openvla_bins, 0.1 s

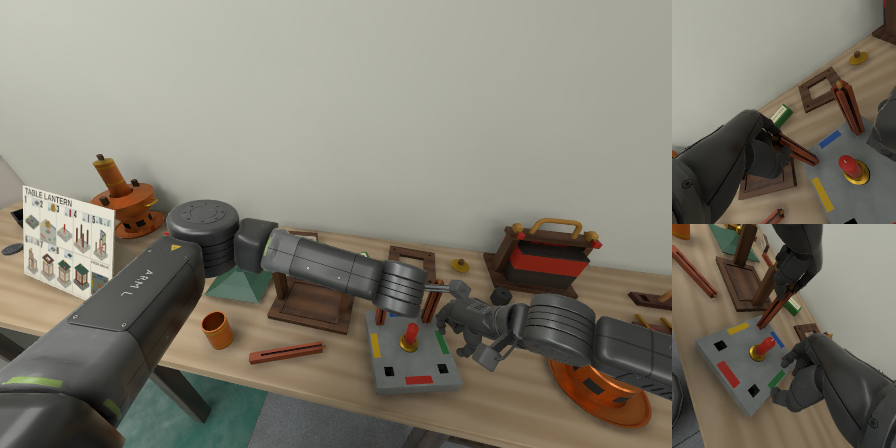R 241 242 531, 0 79 61, -42 -55 72, 21, tips 15 22 124, 15 72 125, 6 43 74, -10 40 66, -21 39 60. L 114 166 584, 0 73 68, -5 68 -73, 0, tips 17 -48 118, 13 -79 126, 7 -45 63, -11 -43 56, -22 -42 51. Base. Camera 658, 0 -79 -61

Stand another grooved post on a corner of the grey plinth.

128 128 128 128 128 128 31 128 128 128 128 128 128 128 128 128 128 128 128 128 128 128 128 128 128 128 128 128 2 128 129 128 128 127 128 128 128 128 128 128 128 128 128 128 128 128 128
